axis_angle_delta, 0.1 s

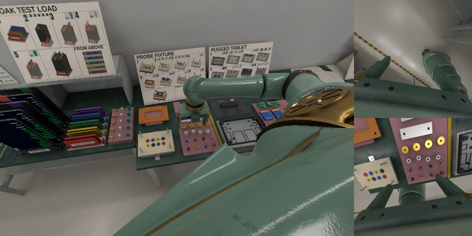R 337 -316 153, 1 0 -100, -48 -88 -1, 110. L 322 471 254, 0 0 -100, 0 -100 0, 110. Base. Head -38 53. Camera 97 -45 680, 47 -37 -80, -62 -79 0

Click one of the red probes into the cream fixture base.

right position: 0.0 -0.1 -0.4
left position: 0.0 0.0 0.0
head: 0.1 0.0
